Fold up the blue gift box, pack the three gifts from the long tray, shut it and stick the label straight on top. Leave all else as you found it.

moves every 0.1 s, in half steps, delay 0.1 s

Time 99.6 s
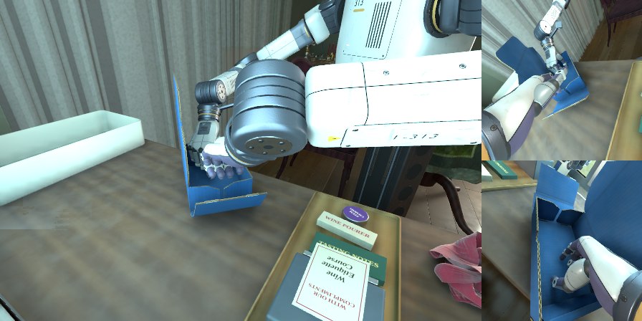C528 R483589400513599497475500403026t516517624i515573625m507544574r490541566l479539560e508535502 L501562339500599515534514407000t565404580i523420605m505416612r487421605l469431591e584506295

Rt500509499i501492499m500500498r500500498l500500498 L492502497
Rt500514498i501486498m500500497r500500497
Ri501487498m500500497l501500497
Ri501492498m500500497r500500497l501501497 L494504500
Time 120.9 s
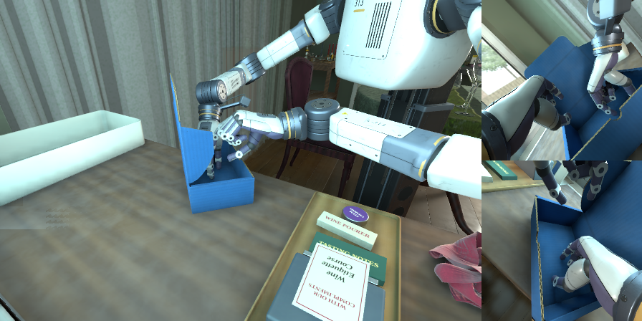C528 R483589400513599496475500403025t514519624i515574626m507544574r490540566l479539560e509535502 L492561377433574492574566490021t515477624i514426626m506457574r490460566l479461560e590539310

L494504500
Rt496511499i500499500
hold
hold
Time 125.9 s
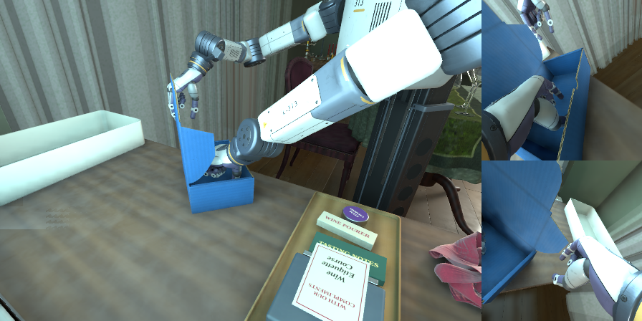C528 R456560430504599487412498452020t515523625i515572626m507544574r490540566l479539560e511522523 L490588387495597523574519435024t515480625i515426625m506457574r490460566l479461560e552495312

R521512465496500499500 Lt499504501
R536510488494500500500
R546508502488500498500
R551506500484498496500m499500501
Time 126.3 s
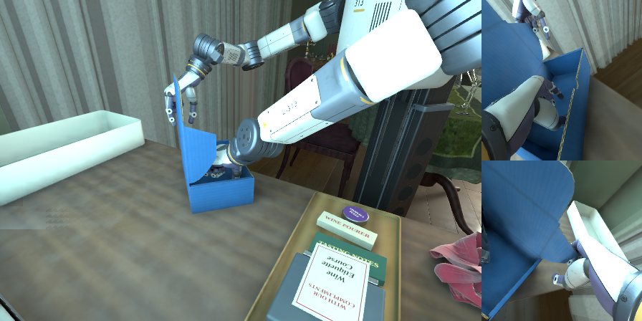C528 R460561425504599485412496452020t515523625i515572626m507544574r490540566l479539560e511525521 L490588387495597523574519435024t515480625i515426625m506457574r490460566l479461560e551495312

R551508489479496499500 Lt500504501
R547510477475496504500
R541512468474496514500i500497499
R535512464473496522500i501497499
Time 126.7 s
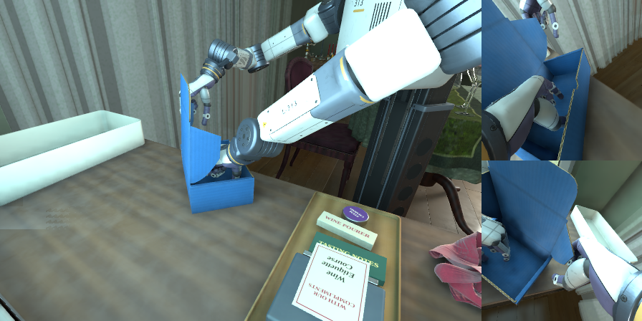C528 R469562423504596473413490452021t515522625i515573626m506544574r490540566l479539560e516528526 L490588387495597523574519435024t515481625i515426625m506457574r490460566l479461560e551495312

R525512460476496530500
R518512462483498536500i501498500
R510512461489500541500
R503512463494500540500e537556475
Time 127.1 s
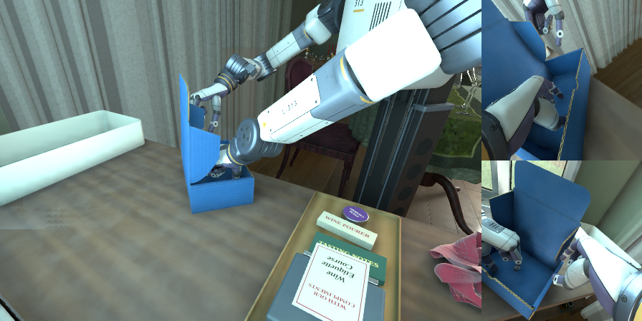C528 R474563415483589457419463454020t515522625i515571625m506544575r490540566l479539560e526540526 L490588387495597523574519435024t515481625i515426625m506457574r490460566l479461560e551495312

R496512464500502540500e531552467
R492512465505502540500 Lt500505500
R485512465511504540500
R478510466514504537500
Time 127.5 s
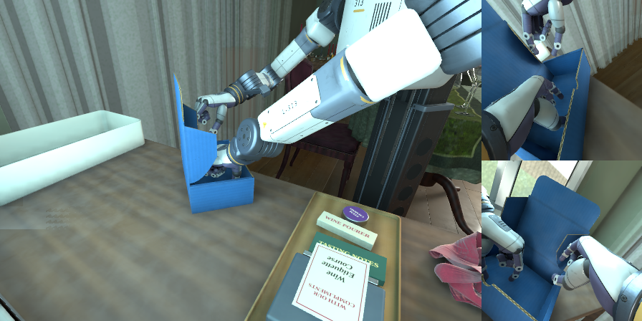C528 R474565409462582457430444455019t515522625i515570625m506544574r490540566l479539560e531548521 L490588387495597523574519435024t515480624i515426625m506457574r490460566l479461560e552495312

R473510469517504530500i500502501 L503534499
R467508473515504523500
R463504478512504513500i499503501 Lt499505502
R465504485508504507500i499503500
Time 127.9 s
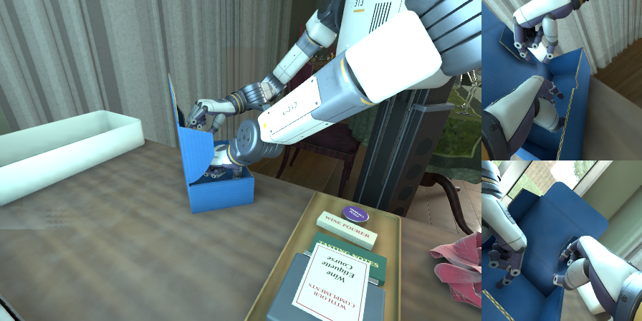C528 R468565403442575467443434450019t515522625i516569626m506544574r490540566l479539560e531554510 L490588387495597523574519435024t515480623i515426625m506457574r490460566l479461560e552495312

R477504492i499504500
Ri499505500
R492504499i499506501
R496504501i499507501
R513500505 Lt500505502
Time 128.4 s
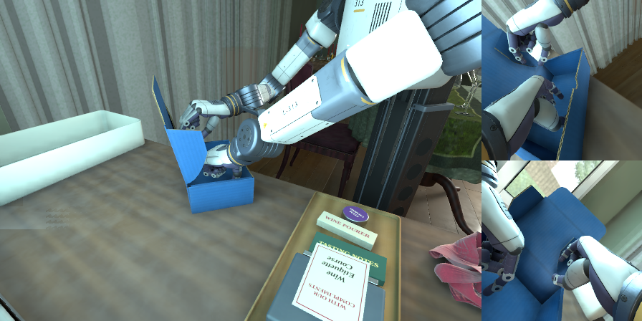C528 R465565402440574470444434450018t515522625i515568625m506544575r490540566l479539560e530554509 L490588387495597523574519435024t515480624i515426625m506457574r490460566l479461560e552495312

R535494509i499507501e511500517
R551490512i499506501
R559490513i499504500
R557492512
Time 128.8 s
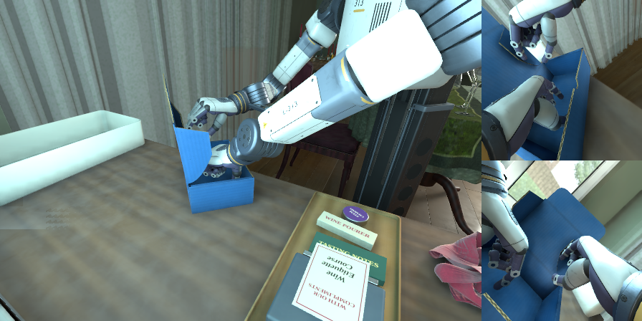C528 R472563404440574470444434450021t515522625i515574626m506544575r490540566l479539560e532554511 L490588387495597523574519435024t515480625i515426625m506457574r490460566l479461560e552495312

R547494511i500500499
R525498507i500497500 Lt500506501
Ri500496500
R496504499i500496500
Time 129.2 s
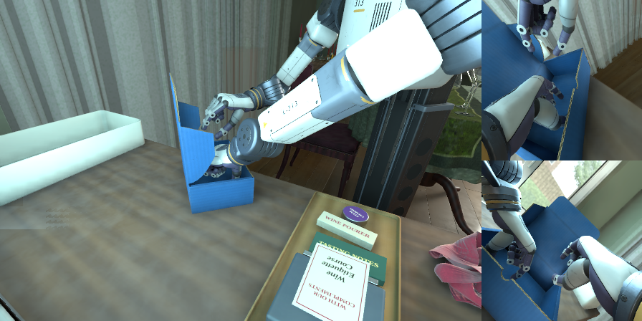C528 R482561406440574470444434450022t515522625i515575625m506544575r490540566l479539560e537556515 L490588387495597523574519435024t515480625i515426625m506457574r490460566l479461560e552495312

R494504498
hold
Ri500499500 Lt499506500
hold
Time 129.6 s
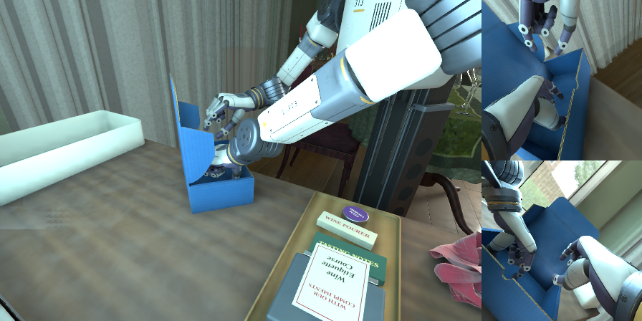C528 R482561406440574470444434450020t515522625i515572626m506544574r490540566l479539560e538556515 L490588387495597523574519435024t515480625i515426625m506457574r490460566l479461560e552495312

R494500498501500496500t500501500i500498500
R491476497500506487500
R485450495499510474500t500502500e453486470
R482428491500514466500t500501500e437480451
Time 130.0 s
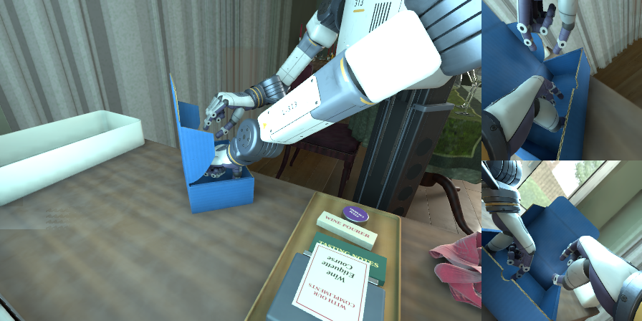C528 R482560406442576471441436450019t515523625i515571626m506544574r490540566l479539560e536556514 L490588387495597523574519435024t515481624i515426625m506457574r490460566l479461560e552495312

R482424491501516462500t500502500i500498500e433476439
R482422491501516462500t500501500
R482420491500516460500t500502500 Lt500505502
R480420491500516460500i500498500
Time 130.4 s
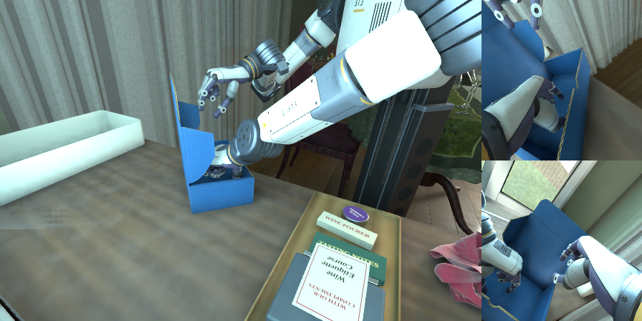C528 R480545405459588476423453458017t515524625i515570626m506544574r490540566l479539560e524551502 L490588387495597523574519435024t515481624i515426625m506457574r490460566l479461560e552495312

R477422492502516460500t500502499i500498499
R469422491501516462500t500501500i500498500
R456426486500514464500 Lt500505501
R431440479501510475500e444426450
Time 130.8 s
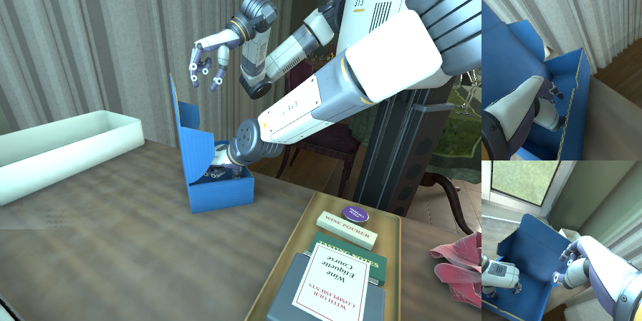C528 R478528404482596479409476467014t515526624i515568625m506544575r490540566l479539560e512543484 L490588387495597523574519435024t515480624i515426625m506457574r490460566l479461560e552495312

R412466474501506485500e449426481
R422502480501504492500e472458500
R451536488t500506500i500494500
R476556496501500496500
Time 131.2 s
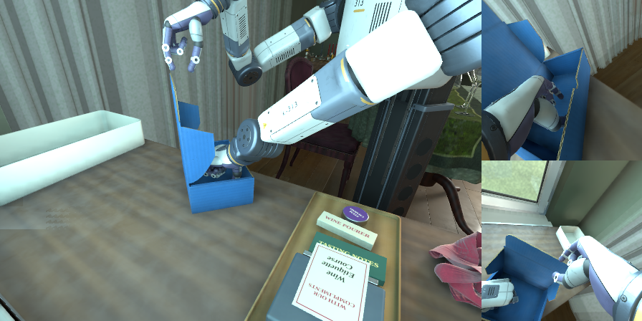C528 R464521399495598481405489471014t515526625i515568626m506544575r490540566l479539560e503531478 L490588387495597523574519435024t515480624i515426625m506457574r490460566l479461560e552495312

R487556500501500496500t500506500i500498500
R492538499t500505500
Rt500505500
R494506498t500505500
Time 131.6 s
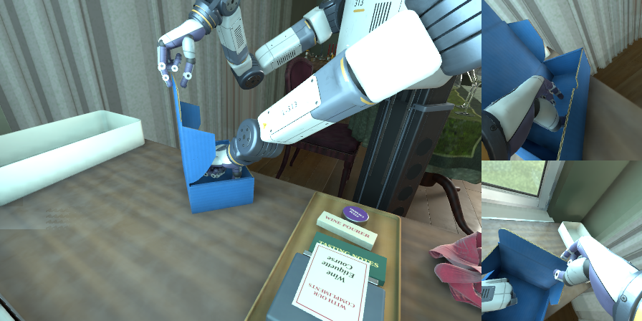C528 R463529399497598481405491471006t515533625i516564626m506544575r490540566l479539560e505534479 L490588387495597523574519435024t515480624i515426625m506457574r490460566l479461560e552495312

Rt500506500
Rt500505500
R494506498499500502500t500506500 Lt499504502
R498506499495500513500t500505498i500493498m500500499
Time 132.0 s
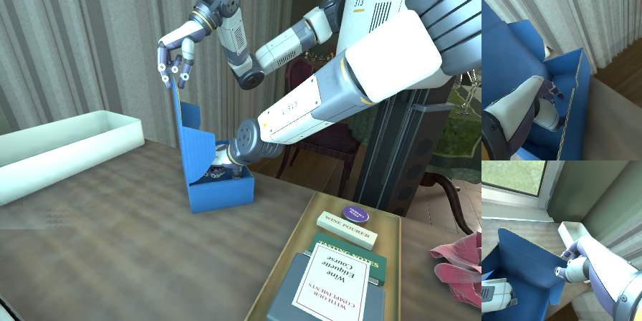C528 R463529399496598481405491471000t515539625i516564626m506544575r490540566l479539560e506534479 L490588387495597523574519435024t515480624i515426625m506457574r490460566l479461560e552495312

R504508501492500527500t501512495i502485496m500500497r500500498l500500498
R508508503491500535500t502520490i504477491r500500497l500500497
R507508505490500539500t503523488i505475489m500500497
R508508503488500538500m500500497r500500497l501500497 Lt500505501
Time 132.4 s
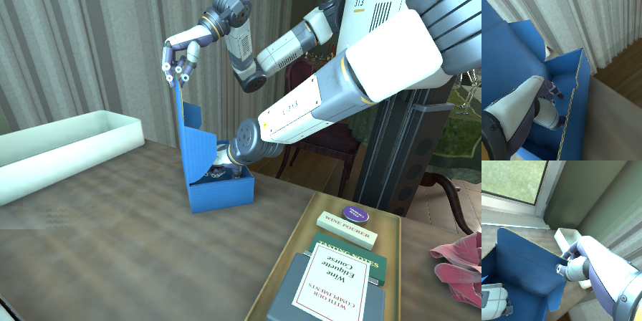C528 R464529399481595477407475472000t516545623i516558624m506544572r490540564l479539558e508539484 L490588387495597523574519435023t515480625i515426625m506457574r490460566l479461560e552495312

R509508503488498538500m500500497r500500497
R509510503489500536500m500500497l501501498
R509512503489500536500m500500497r499500497l500500498
R509514503488500538500m500500497l500500498e539530540 Lt499506500
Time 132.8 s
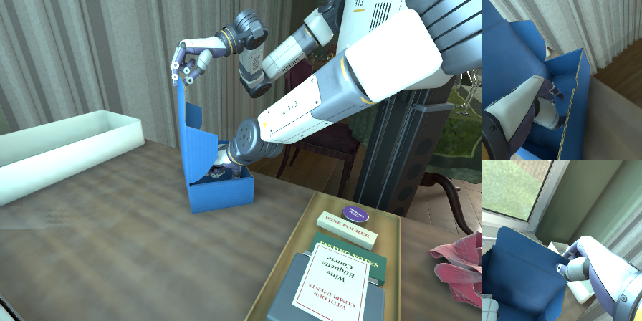C528 R466530400457585469418449475000t516546622i516558625m506544569r491540561l479539555e515546492 L490588387495597523574519435024t515480625i515426625m506457574r490460566l479461560e552495312

R509516503488500538500e541528540
R505518504490500539500m500500497r500501498l500501498
R501520503490500539500
R497524501488500538500
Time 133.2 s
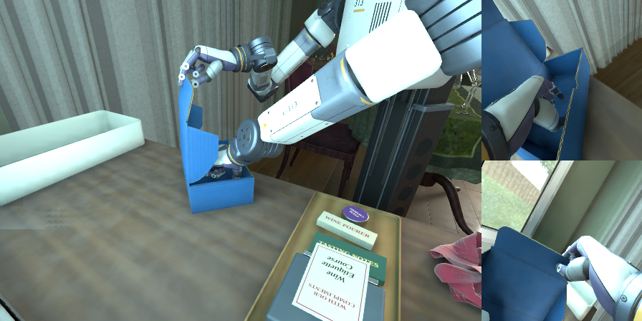C528 R468531401436568463434427480000t516546622i516558625m506544566r490540559l479540553e523551499 L490588387495597523574519435024t515480624i515426625m506457574r490460566l479461560e552495312

R496528501488500538500t502521490m500501498r500501498l500501499 Lt500506502
R494530500488500538500
R490532498490502539500e538524507
R488534498490502539500t502520490r500502499e527518501
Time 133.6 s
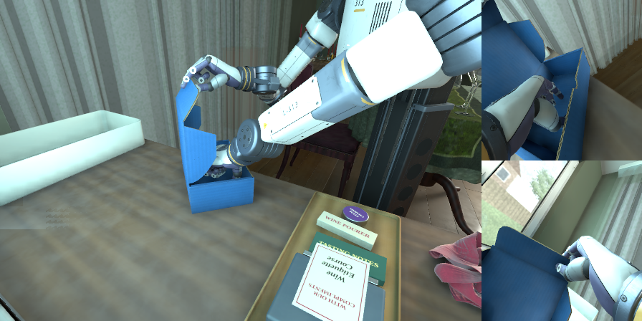C528 R469533401421545458456411487000t516547622i516559625m506545563r490542556l478541551e532557503 L490588387494597523574519435024t515480624i515426625m506457574r490460566l479461560e552495312

R484536498488500538500
R482538498489500536500
R480538497489500536500
R478538496489502536500t502518491i505474488
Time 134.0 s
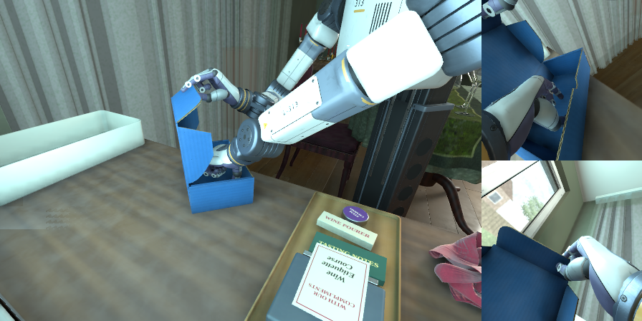C528 R468536400413519455482402494000t516548622i516559625m506545563r490543556l478541551e536560503 L490588387494597523574519435023t515480624i515426625m506457574r490460566l479461560e552495312

R478536496490500534500t501513494i503480492
R482526496494500521500t500505498i501493498
Rt500499500i500501500
R490510498t501497500i500503500
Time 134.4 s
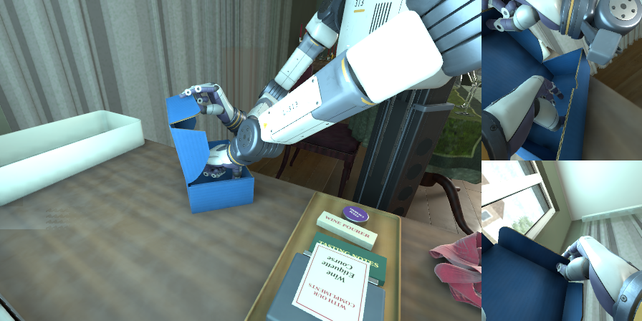C528 R466540400411495455506400501000t516548622i515561625m506545563r490543556l478541551e533559499 L490588387495597523574519435024t515480624i515426625m506457574r490460566l479461560e552495312

Rt501494500i500503499 Lt500506501
Rt500483502i500507499m500498504r500498504l500500503
R489508500t499483502i500507499m500499504l500499503
Rt499486502i500507500m500499507r500498507l501498506
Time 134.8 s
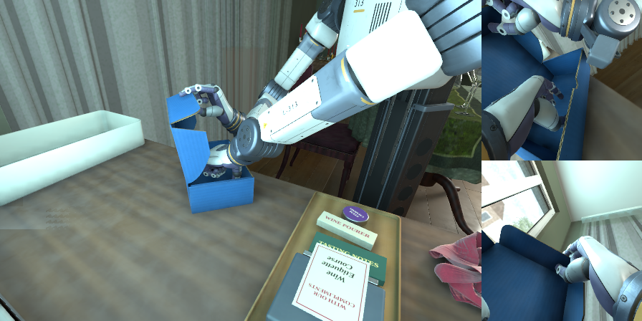C528 R466541400411495455505400501000t516541622i515567625m506545564r490543556l478541552e533559499 L490588387495597523574519435024t515480624i515426625m506457574r490460566l479461560e552495312

R491506501m500500506r500500504
R505498504502502488500m500498509r500500504l500500503
R523488508506500479500t500498500i500498500m500500509l500500502
R542474513507500475500i500496500m500501508r500500502l500500502
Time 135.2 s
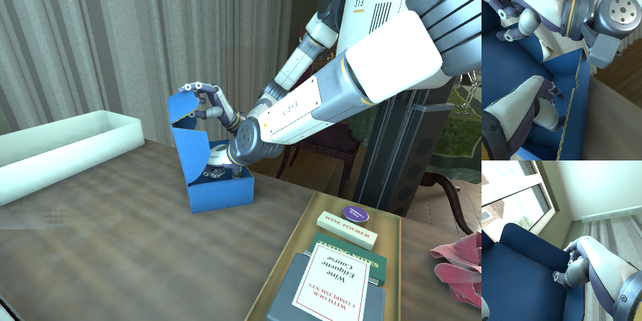C528 R467541400411498455503400500017t515528624i515576625m506543572r490541563l479539557e534559500 L490588387495597523574519435024t515480624i515426625m506457574r490460566l479461560e552495312

R551466517506500479500i500495500
R551464517504500482500i500495500m500500503r500499501
R545468512504500484500i500495500m500500499r500499501
R525480507i500495500m500499497
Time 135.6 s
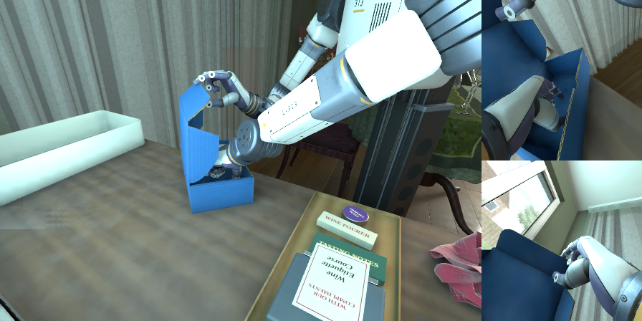C528 R477535403412513455487401496016t515527624i515572625m506544580r490541565l478539559e542561507 L490588387495597523574519435024t515480624i515426625m506457574r490460566l479461560e552495312

Ri500496500
Rm500499498 Lt501506502
Rm500500498
hold
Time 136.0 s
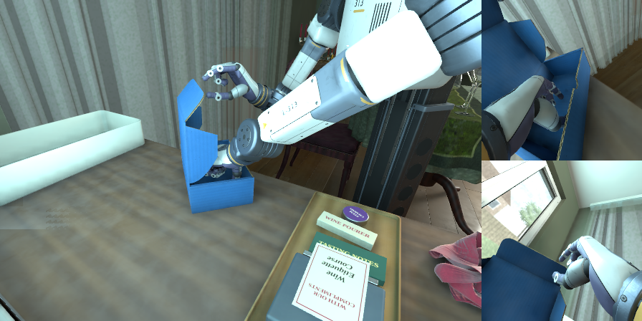C528 R481532404412517456484401495013t515526624i515567625m506543576r490540566l479539559e544562508 L490588387495597523574519435024t516480624i515426625m506457574r490460566l479461560e552495312

Lt500506501
Rm500500499
hold
R494504498
hold
Rm500501499 Lt499506501
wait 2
R494500498 L503530499
R494488498e497480503 L503518499e507516498
R494470498e497462503 L503500499e507498498
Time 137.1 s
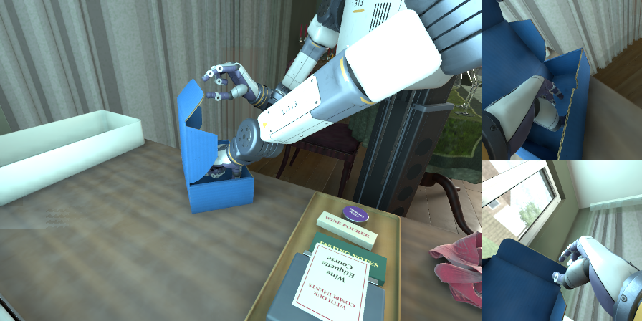C528 R481531404412517456484401495014t515526624i515567625m506544574r490540566l479539559e544561507 L490588387495597523574519435023t515480624i515426625m506457574r490460566l479461560e552494312

R496454501e497450501 L502476501e508480496
R500446500e500454500 L502452501e508462495
R502446501e500454500 L503446499t500498500e507454494
R502452501e500454500 L500450500t501496499e503456497
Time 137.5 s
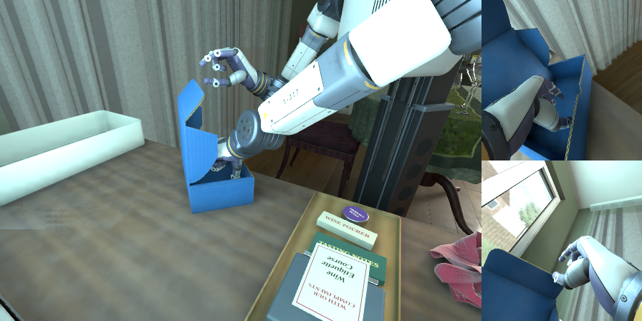C528 R480522404412517456484402495014t515526624i515567625m506544574r490540566l479539559e543554508 L491582387495597524574520435029t514486625i515426625m506457574r490460566l479461560e552490312

R500456500e500454500 L500456500t501495499e501458498
R498462499e502456501 L500462500e500460500
R500474500e503458503 L500474500t500499500e499468504
hold
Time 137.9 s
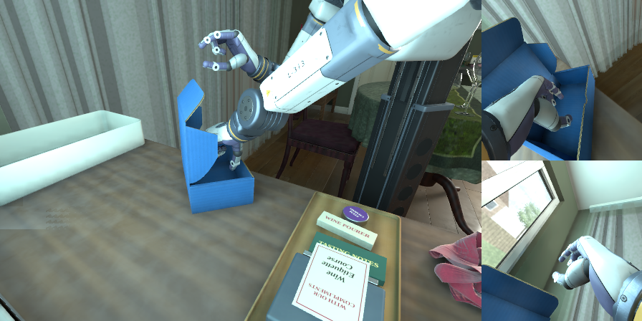C528 R480512404412517456484401495014t515526624i515567625m506544574r490540566l479539559e544543508 L491572387495597524574520436024t515481624i515426625m506457574r490460566l479461560e553479312

R500500500
L500502500
hold
hold
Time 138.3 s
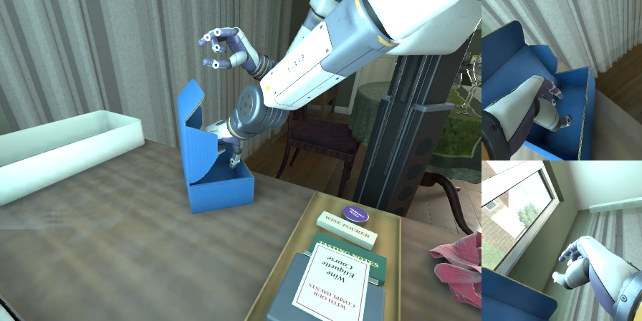C528 R480512404412517456483402495014t515526624i515567625m506544574r490540566l479539559e544542508 L491572387495597524574520435025t515481624i515426625m506457574r490460566l479461560e552479312

hold
hold
hold
Le505506498
Le511514493
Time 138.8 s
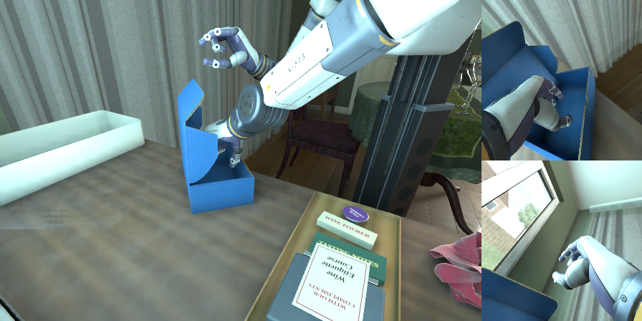C528 R480512404412517456483402495014t515526624i515567625m506544574r490540566l479539559e544542508 L491572387495597524574520435025t515481624i515426625m506457574r490460566l479461560e553479312

Le519524490
Le526538486
Le535552485
Le542560485
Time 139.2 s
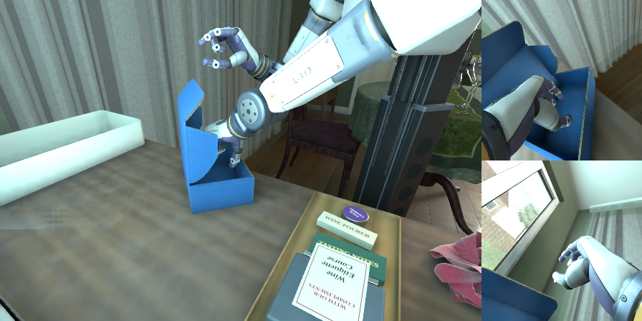C528 R480512404412517456483402495014t515526624i515567625m506544574r490540566l479539559e544542508 L491572387495597524574520435025t515481624i515426625m506457574r490460566l479461560e556484310

Le542564490
Le543564494
Le540564500
Le540564506
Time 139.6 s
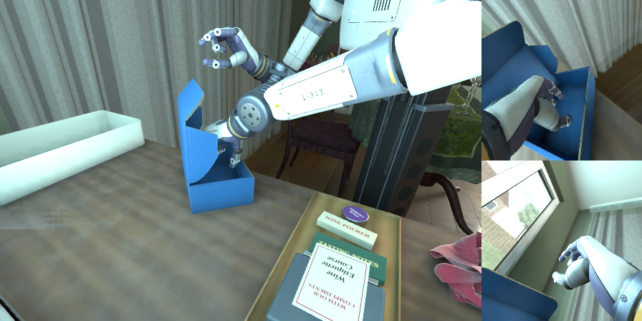C528 R480512404412517456483402495014t515526624i515567625m506544574r490540566l479539559e544542508 L491572387495597524574520435025t515481624i515426625m506457574r490460566l479461560e564496308

Le539562510
Le538562514
Le537564520
Le535562526
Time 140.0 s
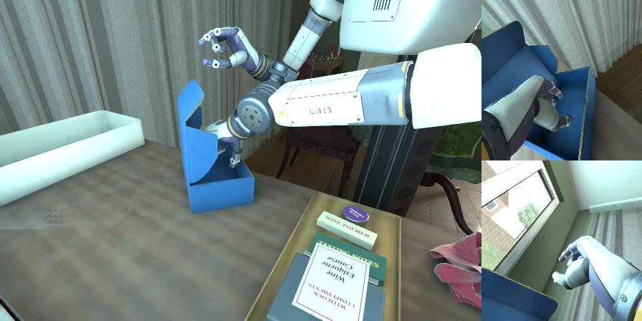C528 R480512404412517456483402495014t515526624i515567625m506544574r490540566l479539559e544542508 L491572387495597524574520435025t515481624i515426625m506457574r490460566l479461560e572509310

Le534560529
Le532562535
Le531560539
hold
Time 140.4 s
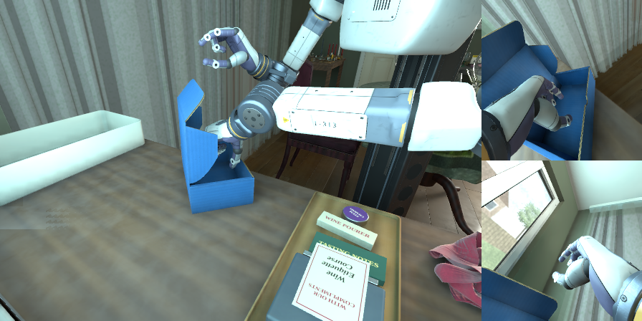C528 R480512404412517456483402495014t515526624i515567625m506544574r490540566l479539559e544542508 L491572387495597524574520435025t515481624i515426625m506457574r490460566l479461560e579521316

hold
hold
hold
R503508516507500486500t500491500i500509500 L517488494500490500500e524504492
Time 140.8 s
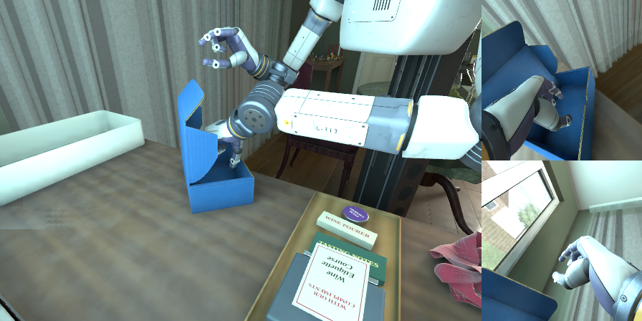C528 R480512404412517456483402495014t515526624i515567625m506544574r490540566l479539559e544542508 L491572387495597524574520435025t515481624i515426625m506457574r490460566l479461560e581525319

R505516532514502473500t500479500i500521500 L536474488498478499500
R510520542517502466500t500469500i500531500 L553464483496468499500
R512522543517502464500t500472500i500528499 L556462480496464499500
R508524541517502464500t500482499 L555472473496462499500
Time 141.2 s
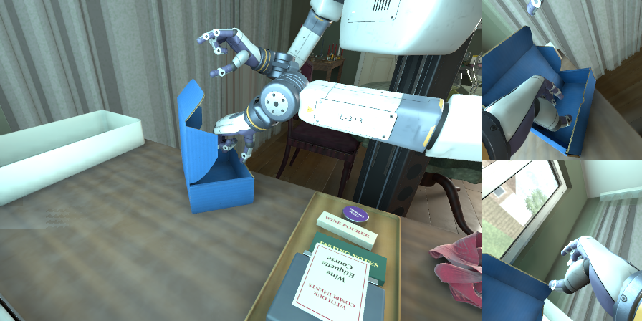C528 R482517412418540459463408485058t515497625i515598626m506544574r490540566l479539559e547541515 L500566384491597521585519450025t515481624i515426625m506457574r490460566l479461560e592526315

R505526540517502464500t500492499e490478534 L553482466498462499500
R505526540517502464500e481474536 L553492460499462497500
R505526540519502464500e475470533 L553498455497464497500
R501528539519500464500 L551504453497464497500
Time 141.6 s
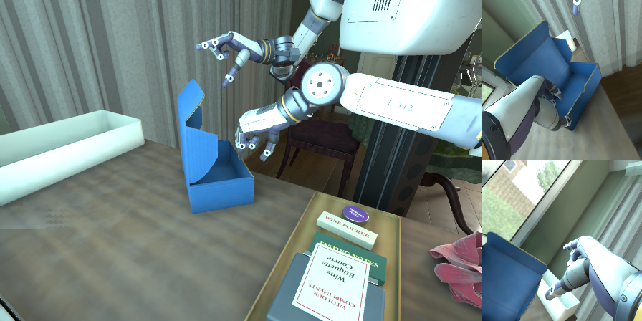C528 R483522419428561466444421476069t515490624i515604624m506544574r490540566l479539559e545537520 L509563377487598517594518471025t515481624i515426625m506457574r490460566l479461560e603527314

R498528535519498466500 L548508450496464499500
R497520525513498477500 L545516448496462499500
L538522450494462498500
L526532452497462497500
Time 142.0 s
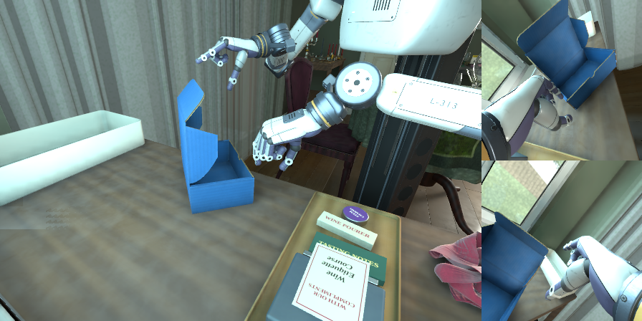C528 R483528425441576473431435467069t515490624i515604624m506544574r490540566l479539559e540531526 L518566367485598511599516496025t515481624i515426625m506457574r490460566l479461560e618527314

L516538455497464497500
L507542458496468499500
L500540466496474499500
L499526480498484499500
